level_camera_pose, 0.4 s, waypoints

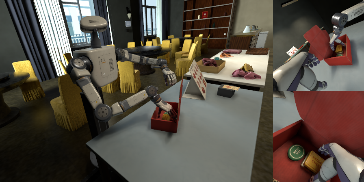R 161 560 798, 0 100 0, 94 0 -35, 91, tips 15 -6 124, 21 100 125, 4 100 125, -12 101 122, -28 99 105. L 233 425 1064, 10 94 -34, -24 35 91, 62, tips 15 -8 125, 21 -85 125, 4 -85 125, -13 -86 122, -28 -88 109. Base. Camera 597, -3 40 92, 100 8 0
R540640450500600500594500465091t500500500i500500500m500500500r500500500l500500500 L558606516510594466476535591062t500500500i500500500m500500500r500500500l500500500 B500500500

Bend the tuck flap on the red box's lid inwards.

R540632450500600500594500465091t500499500i500501500l500501500 L558606516510594466476535591061i500501500
